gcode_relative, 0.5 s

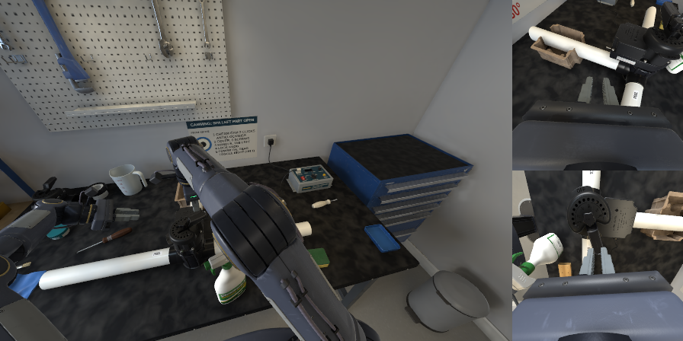R 504 89 284, 7 7 -100, 98 16 8, 12. L 603 341 186, 26 -78 -57, -95 -31 0, 19. Base. Camera 58 -17 746, 78 -18 -61, -23 -97 0

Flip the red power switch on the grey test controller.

T1 G91 G1 X39.4 Y-124.2 Z-14.2 A12.0 B-6.6 C-26.8 S0.4
T2 G91 G1 X5.8 Y-18.5 Z-6.7 A0.2 B0.0 C-1.5 S1.6
